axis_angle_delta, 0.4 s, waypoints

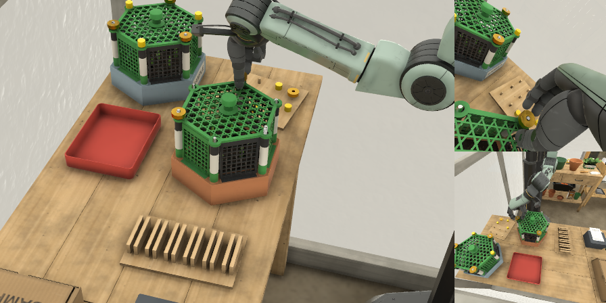R 282 -526 189, -1 -1 -100, -66 -75 2, 35, tips 20 29 149, 31 84 150, 8 83 150, -13 50 73. Camera 1018 432 1038, -44 -60 -67, -82 57 3

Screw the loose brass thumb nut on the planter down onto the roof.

position: -0.1 -0.1 0.0; rotation: -0.01 -0.01 1.00 33.1; gripper: 3.6; thumb: -0.1 0.0 0.0; index: 0.0 0.0 0.0; middle: 0.0 0.0 0.0; ring: 0.0 -0.1 0.6
